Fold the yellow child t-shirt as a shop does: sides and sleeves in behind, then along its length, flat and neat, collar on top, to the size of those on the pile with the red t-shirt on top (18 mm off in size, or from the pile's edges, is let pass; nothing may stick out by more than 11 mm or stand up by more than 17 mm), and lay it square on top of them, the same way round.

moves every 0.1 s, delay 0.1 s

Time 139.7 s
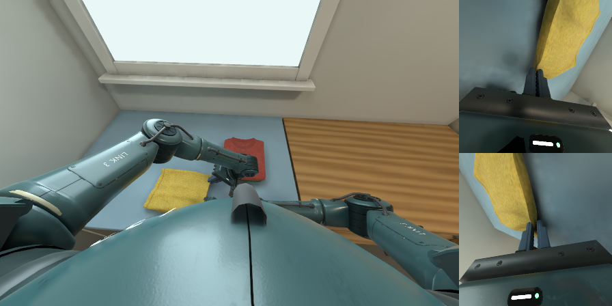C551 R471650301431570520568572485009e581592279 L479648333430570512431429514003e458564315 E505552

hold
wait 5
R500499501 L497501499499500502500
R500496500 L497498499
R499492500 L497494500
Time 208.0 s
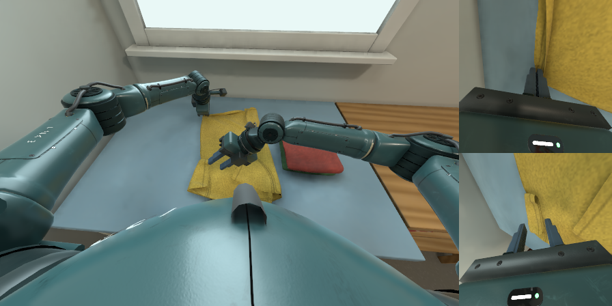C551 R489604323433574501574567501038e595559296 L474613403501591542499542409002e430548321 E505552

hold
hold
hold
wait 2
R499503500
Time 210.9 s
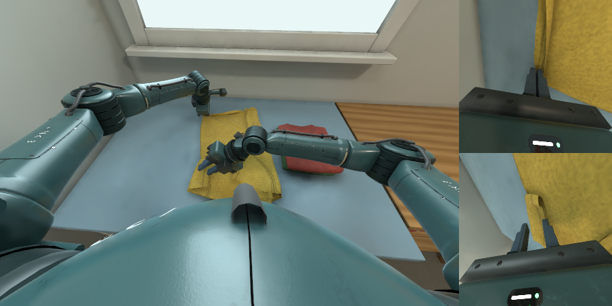C551 R478611323431572503572569496028e587565298 L474613403501591542499542409002e430548321 E505552

R501499499500500494500
R502499499500500493500
R502499498500500491500
R502499497500500489500
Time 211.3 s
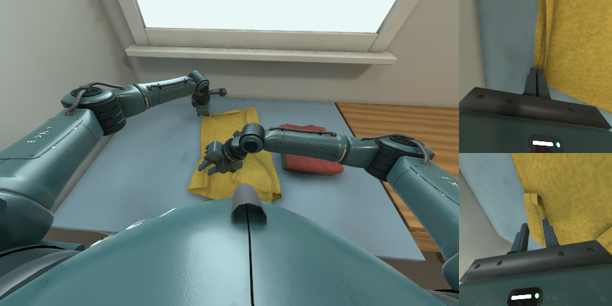C551 R479611322436577503577564496028e585563300 L474613403501591542499542409002e430548321 E505552

R502500497500500488500e486483512
R502502497500499486500
R502503497499499484500
R501504496499500481500
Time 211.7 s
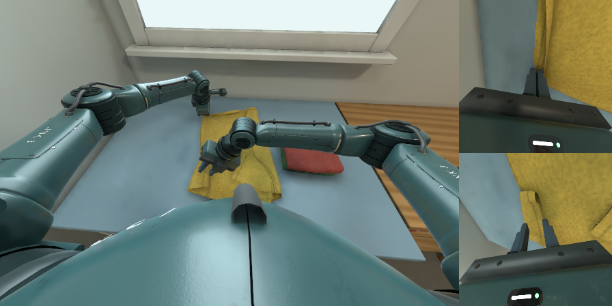C551 R480611321450587503587550496028e580556304 L474613403501591542499542409002e430548321 E505552

R501504497499500480500
R501505498500500481500
R501504498500500485500
R500504498500500490500
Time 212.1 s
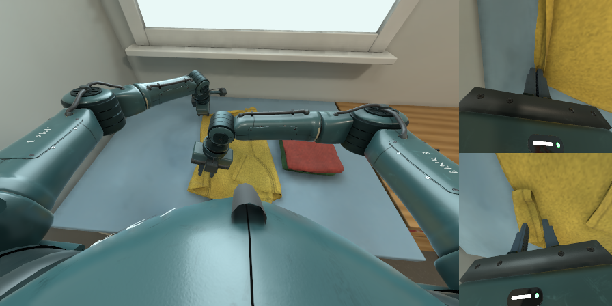C551 R481612320475597501597525496028e567550309 L474613403501591542499542409002e430548321 E505552

R500504499500500493500
R500504500500500495500
R499503500499500497500
R500503499499500497500
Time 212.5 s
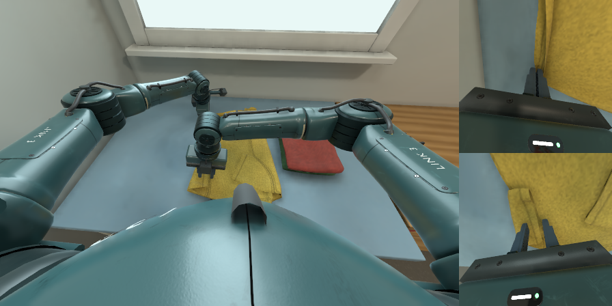C551 R481614320487599501599513496028e561549310 L474613403501591542499542409002e430548321 E505552

R500503499500500497500
R500502500
hold
hold
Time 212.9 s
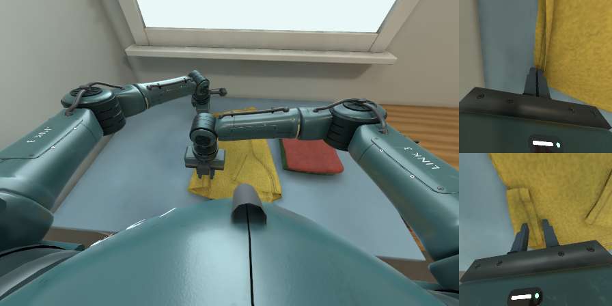C551 R480615320491600501599509496028e559549310 L475613403501591542499542409002e430548321 E505552

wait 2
R500501500
R500502500499500499500
hold
R500501499500500500494
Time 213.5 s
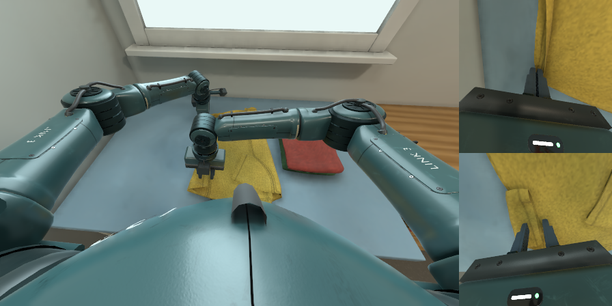C551 R480615320491600500600509496028e559549310 L474613403501591542499542409002e430548321 E505552

R500500500
R499500500500501500490
R497500501500501500497
R497501500500500500492
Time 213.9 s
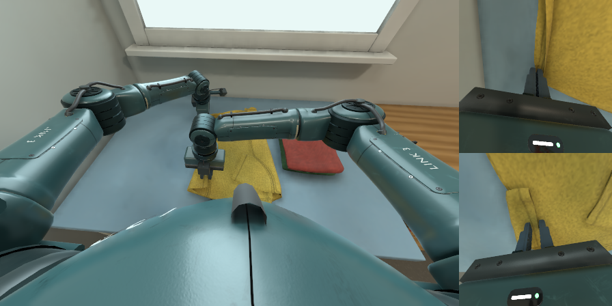C551 R480615320491600500599509495016e558549310 L474613403501591542499542409002e429548321 E505552

R497501500500500500496
R498500500500500500497
R498500501
R498500501
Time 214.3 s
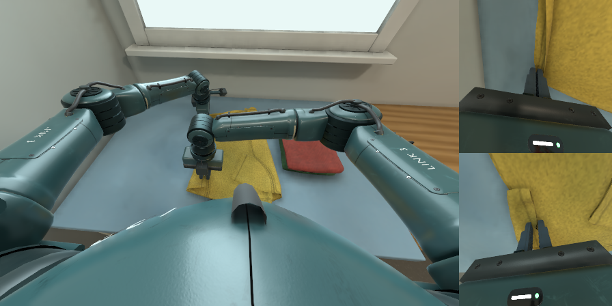C551 R479616320491600500599509495012e557549310 L474613403501591542499542409002e430548321 E505552

hold
hold
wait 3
R499500500500500500494
R498500500500499500494
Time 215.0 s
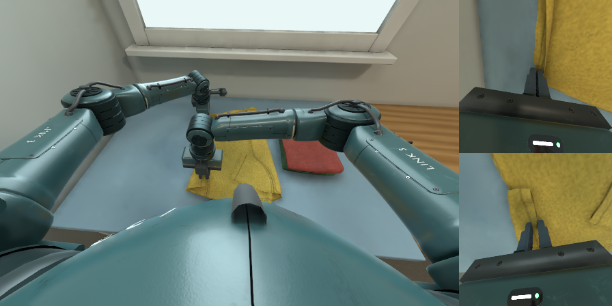C551 R479616320491600500599509495012e557549310 L474613403501591542499542409002e430548321 E505552

R498500500500499500495
hold
R499501500
hold
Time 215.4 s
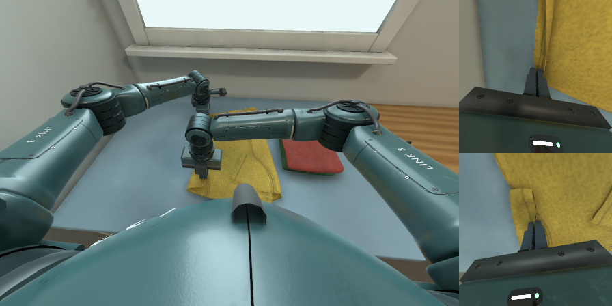C551 R478616320491600500600509496003e556549310 L474613403501591542499542409002e430548321 E505552

hold
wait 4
R500497501500500501500
R501494502500499502500
R503490503500498504500
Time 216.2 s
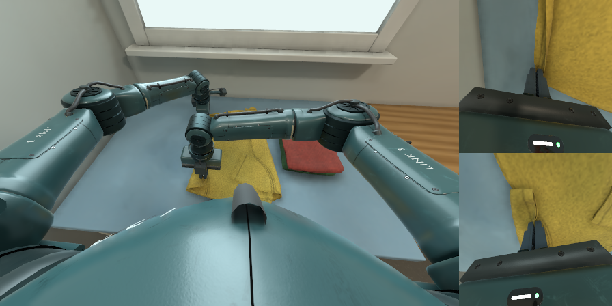C551 R478615320491600500600509496003e556549310 L474613403501591542499542409002e430548321 E505552

R504489504500497506500
R504488505500496507500
R505489505500496508500
R504491504500497507500e516497499
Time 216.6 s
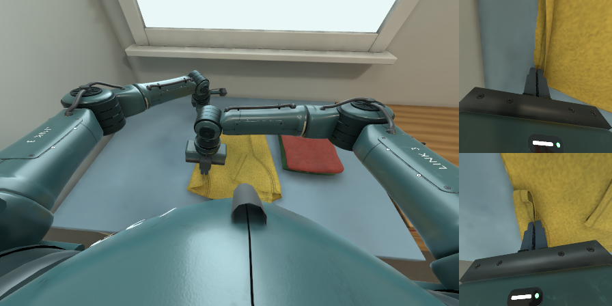C551 R479610322482598500598518501003e562549310 L474613403501591542499542409002e430548321 E505552

R504493504500498505500
R502496502500498502500
hold
hold
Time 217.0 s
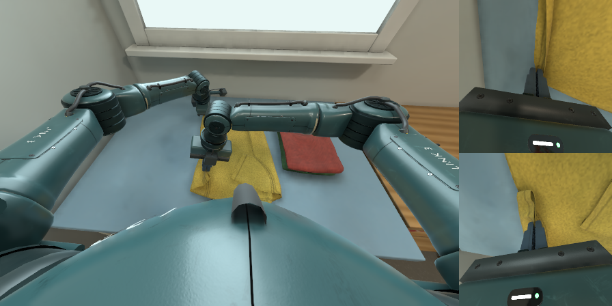C551 R481608323476597499597524504003e567548309 L474613403501591542499542409002e430548321 E505552

hold
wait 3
R501498502499498502500 L500498500500496498500
R503496503499496503500 L500497500500492496500
R504495504499495503500 L500496501500490495500
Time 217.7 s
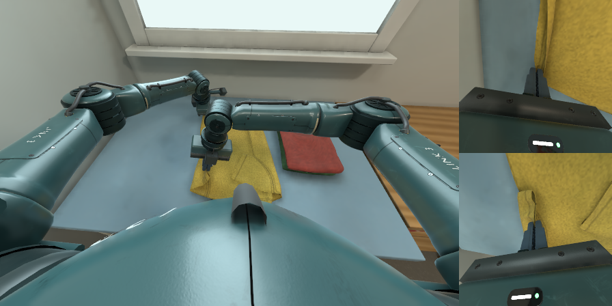C551 R481608323476597498597525505003e567548309 L475613403501591542501542409002e430548321 E505552

R503494503500495503500 L501496500499490495500
R504494504500495503500 L501496500499490495500
R505495503499495503500 L501496500500490495500
R505495503499495503500 L501496501500490495500
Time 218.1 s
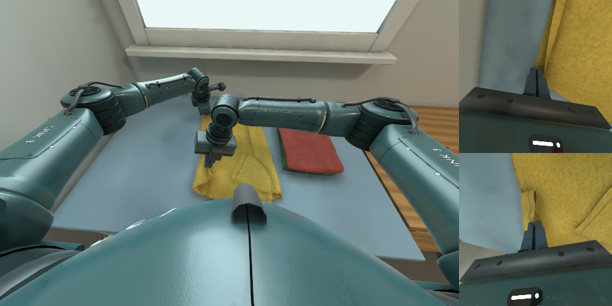C551 R483605325471596496595529512003e570548309 L475611403501591542519541411002e430548321 E505552

R505495503500495503500 L501496501500490495500
R505496502500495503500 L501496500500490495500
R505496502499495503500 L501496500500490495500
R506496503499495503500 L501496500500490495500
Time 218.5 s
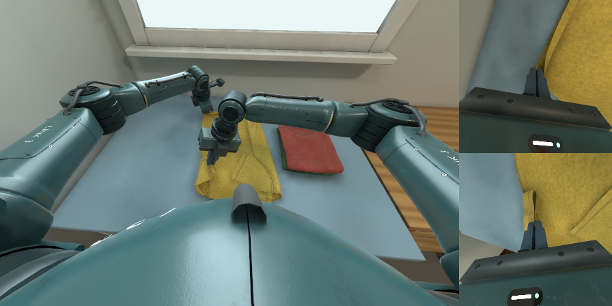C551 R485604326467594493592533519003e574548308 L475610404502591542535539415002e429547321 E505552

R506496503500495503500 L502496500500490495500
R506496502500495503500 L502496500500489495500
R506496502499495502500 L502496501500488494500
R507497502499496502500 L502496501500486493500
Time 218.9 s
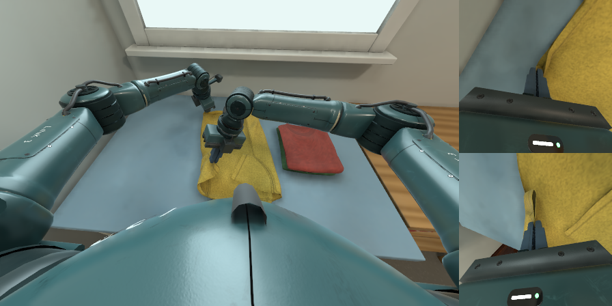C551 R487602327464593489589538525003e577549307 L476608404502591542550535421002e429547321 E505552

R508497502499496502500 L503496500500484492500
R509496501500496501500 L504496500500483491500
R510496501500497501500 L505496501500483491500
R509497501499497502500 L505496501500484491500
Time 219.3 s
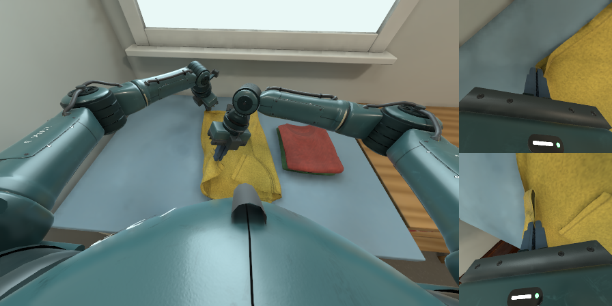C551 R491600327463592487587539530003e580549306 L477606404503591542570528435002e430548321 E505552

R510497501499497502500 L506495501500484491500e502497501
R511497501499496501500 L507495501500483491500
R511497500499496501500 L507495501500483491500
R511497501499497502500 L507496500500483491500
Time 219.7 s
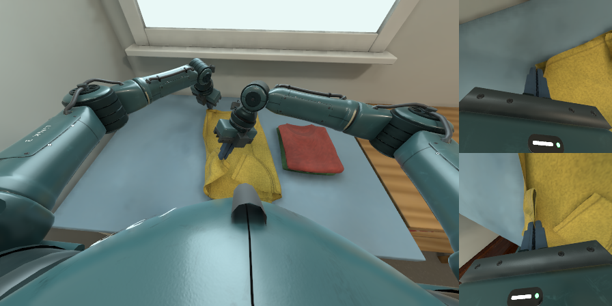C551 R495599327461591483584542534003e583550305 L480604404504590543587518454002e431547322 E505552

R511498500500497502500 L507496501500483491500
R511498500500496501500 L508496501500483492500
R511498500499496501500 L507497501500484492500
R511498501499497502500e508497497 L507497500500484491500
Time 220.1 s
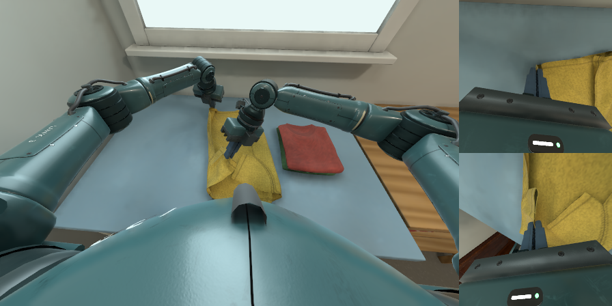C551 R500598327460590481582544537003e587550303 L483603405505590544597506476002e433547322 E505552

R511498501499497502500 L506498501500483491500
R510498500500496501500 L507498501500483491500
R510499500499496501500 L506499501500484491500
R510500500 L506499501500484491500
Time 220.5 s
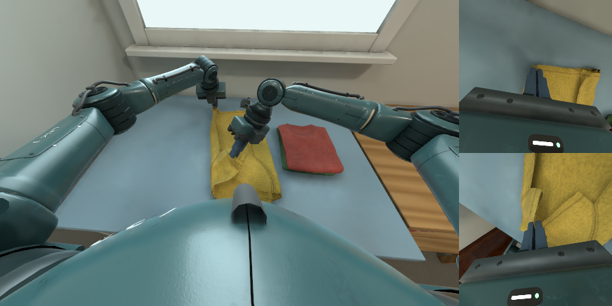C551 R504597327459589478579546541003e590549302 L485602405506589544600493500002e435548322 E505552

R509501500500499501500 L507500501499484491500
R509501500500499501500 L507500501499485492500
R509501501 L506501500499485492500e504499500
R509502501500499500500 L506501500500485491500
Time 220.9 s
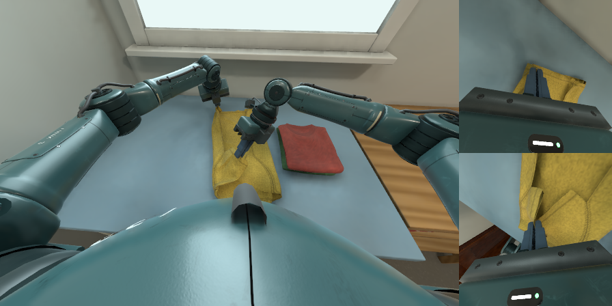C551 R508597328458588477577548542003e593550300 L488602405507589545596482522002e437549322 E505552

R509502500500498500500 L506500501500485491500
R509502500 L506501501499485491500
R508503500 L506502501499485491500
R508504500500499501500 L506502501499485491500
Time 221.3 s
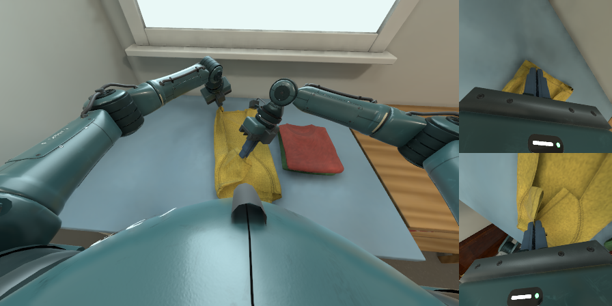C551 R512598328459588476576548543003e595550299 L491602405508589545586470542002e438549322 E505552

R508504500 L506501501499485491500
R509503500499499501500 L507502501499484491500
R508503500 L507503500499484492500
R508504501500499500500 L506503500499485492500
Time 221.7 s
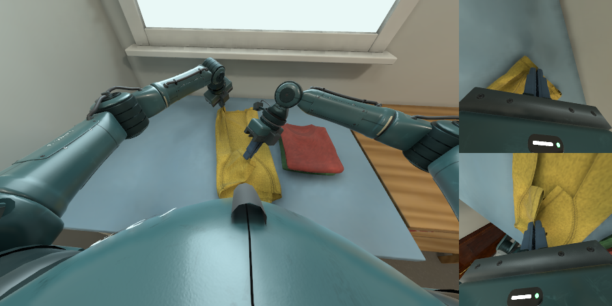C551 R515600327458587475575549544003e598551297 L493603405510588546569461561002e441551321 E505552

R508505500500499500500 L506503501500485491500
R508506500500499500500 L506503501500485491500
R508506500 L507503501499485491500
R508506500500498501500 L506504501499485491500
